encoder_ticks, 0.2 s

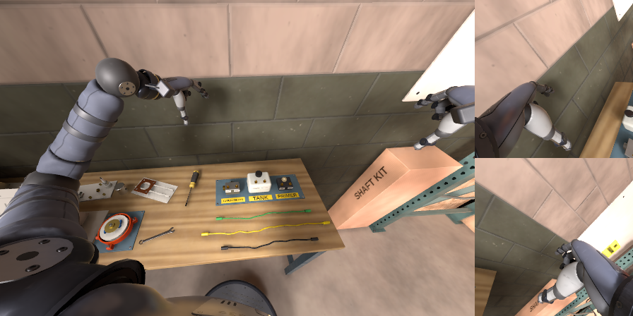R joints 51 54 -13 128 44 -90 37, 539 -300 1347, 49 0 -87, 87 0 49, 62, tips 15 -6 124, 15 99 125, 6 44 74, -10 40 66, -22 39 59. L joints 45 59 -15 120 61 -76 26, 549 285 1294, 35 -15 -92, -90 21 -38, 96, tips 15 12 123, 24 -105 124, 6 -106 125, -10 -40 66, -21 -39 60. Torso joints 845. Base. Camera 127 22 1557, 66 19 -72, 27 -96 0
2626,2657,1901,3499,2546,1022,2467,62,15,-6,124,15,99,125,6,44,74,-10,40,66,-22,39,59,2561,2718,1881,3412,2746,1188,2347,96,15,12,123,24,-105,124,6,-106,125,-10,-40,66,-21,-39,60,845,0,0,2048

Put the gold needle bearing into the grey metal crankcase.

2627,2657,1900,3500,2546,1022,2467,62,14,-5,124,15,99,125,6,44,74,-10,40,66,-22,40,59,2464,2670,1949,3427,2635,1162,2405,96,15,12,123,24,-106,124,6,-106,125,-10,-40,66,-21,-39,60,845,0,0,2048
